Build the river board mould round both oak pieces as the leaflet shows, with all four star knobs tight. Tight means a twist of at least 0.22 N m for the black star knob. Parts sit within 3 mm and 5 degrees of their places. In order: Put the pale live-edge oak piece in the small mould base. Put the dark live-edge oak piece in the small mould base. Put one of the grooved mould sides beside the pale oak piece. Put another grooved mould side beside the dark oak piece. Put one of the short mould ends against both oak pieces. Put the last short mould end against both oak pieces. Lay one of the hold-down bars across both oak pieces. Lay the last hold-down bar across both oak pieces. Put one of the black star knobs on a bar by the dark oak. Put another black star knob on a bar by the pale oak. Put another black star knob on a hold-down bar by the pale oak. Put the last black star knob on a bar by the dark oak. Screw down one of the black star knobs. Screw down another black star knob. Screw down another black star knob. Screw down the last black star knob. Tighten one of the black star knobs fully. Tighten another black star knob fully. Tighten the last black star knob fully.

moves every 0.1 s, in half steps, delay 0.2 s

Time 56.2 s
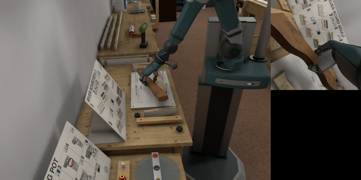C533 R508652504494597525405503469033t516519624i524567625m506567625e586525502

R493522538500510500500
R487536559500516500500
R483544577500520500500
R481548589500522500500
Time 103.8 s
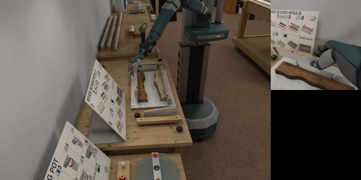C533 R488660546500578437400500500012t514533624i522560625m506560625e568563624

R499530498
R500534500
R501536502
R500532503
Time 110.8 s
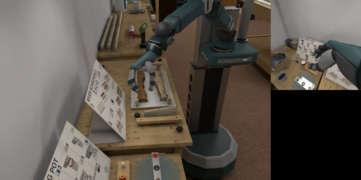C533 R500601401509580441401500485031t516524625i523569625m506570626e583553504

B576500500
B576500501
B575500501
B574500501
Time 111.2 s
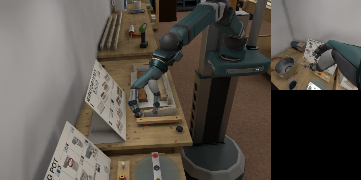C533 R501601369509580441401500485031t516524625i523569625m506570626e584553472

B572500500
B570500500
B568500501
B566500501
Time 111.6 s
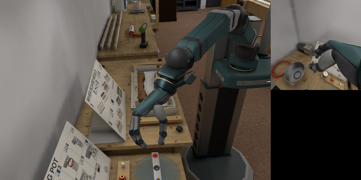C533 R502601337509580441401500485031t516524625i523569625m506570626e585553440

B563500500
B560500500
B557500500
B554500501
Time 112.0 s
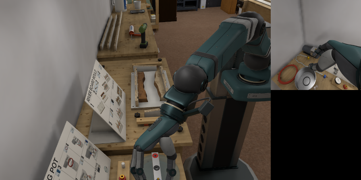C533 R503601310509580441401500484031t516524625i523569625m506570626e586553413

B550500501
B545500500
B541500500
B538500500
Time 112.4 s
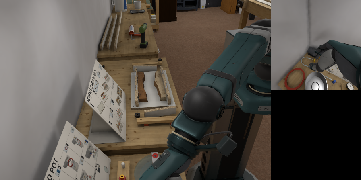C533 R504601288510581441401500484031t516524625i523569625m506570626e587553391

B534500500
B529500500
B524500500
B519500500
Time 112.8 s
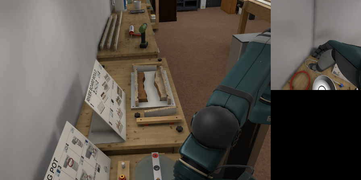C533 R505601273510581441401500484031t516524625i523569625m506570626e587553377

B514500500
B509500500
B505500500
B501500499
